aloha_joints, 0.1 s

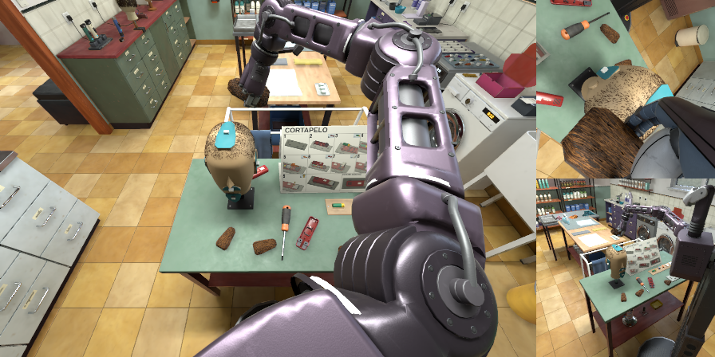R joints 108 54 -105 71 -66 73 45, 596 -320 1333, 72 -7 -69, -51 62 -59, 50, tips 12 7 104, 20 70 105, 5 69 105, -9 36 47, -18 35 43. Torso joints 937. Base. Head -35 53. Camera 113 -46 1650, 49 -34 -80, -57 -82 0
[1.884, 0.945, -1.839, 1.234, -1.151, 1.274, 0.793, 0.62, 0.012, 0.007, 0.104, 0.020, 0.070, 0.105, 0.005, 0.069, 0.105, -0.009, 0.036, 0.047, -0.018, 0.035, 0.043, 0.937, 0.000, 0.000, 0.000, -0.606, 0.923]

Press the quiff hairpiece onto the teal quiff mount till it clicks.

[1.881, 0.926, -1.820, 1.202, -1.088, 1.272, 0.932, 0.43, 0.013, 0.036, 0.099, 0.019, 0.056, 0.104, 0.005, 0.055, 0.101, -0.009, 0.035, 0.047, -0.018, 0.035, 0.043, 0.937, 0.000, 0.000, 0.000, -0.606, 0.923]
